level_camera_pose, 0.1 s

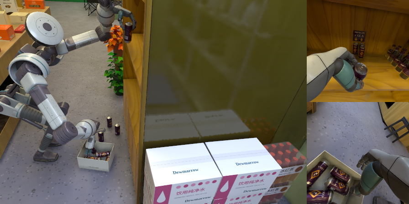R -453 1434 1291, -16 96 23, -15 21 -97, 73, tips 22 11 153, 30 104 154, 6 105 154. L -151 417 1544, 27 79 -55, -91 2 -42, 50, tips 20 -23 153, 29 -93 155, 6 -93 155. Base. Camera 1657, 4 56 83, 100 -7 0
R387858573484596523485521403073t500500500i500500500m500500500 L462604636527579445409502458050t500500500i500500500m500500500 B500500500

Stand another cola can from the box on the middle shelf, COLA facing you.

R386861576488597519488518402073 L471606641539575447418503443035t502469492i500520496m501512497
